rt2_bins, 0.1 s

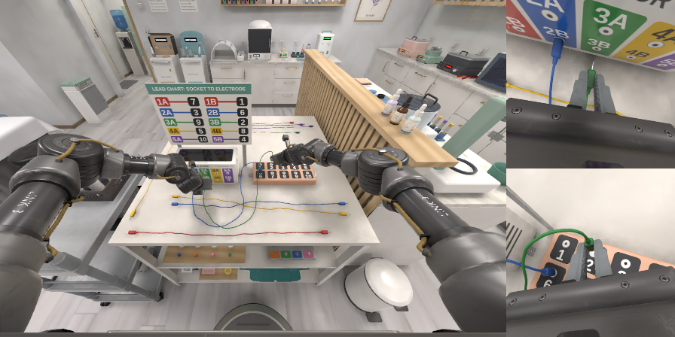R 799 -109 101, 64 37 -67, 50 -87 0, 12. L 650 237 49, 55 1 -84, 1 -100 0, 12. Base. Head 0 45. Camera 132 -1 693, 71 0 -71, 0 -100 0

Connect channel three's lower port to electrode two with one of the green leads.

0 128 128 128 128 128 128 255 128 128 128 128 128 128 255 128 128 128 128 128
